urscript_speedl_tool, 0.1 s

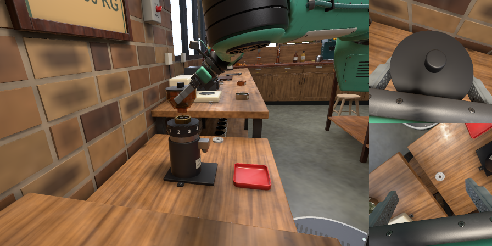R 295 -38 884, 0 100 0, -61 0 -79, 110. L -19 127 680, -76 64 11, 14 -1 99, 103. Camera 429, -2 32 95, 100 6 0

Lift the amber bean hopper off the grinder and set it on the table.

speedl(in_tool([0.000, 0.000, 0.000, 0.00, 0.00, 0.00]), a=5) # right
rq_move(0) # right
speedl(in_tool([0.056, 0.171, -0.051, 0.14, -0.02, -0.13]), a=5) # left
rq_move(30) # left
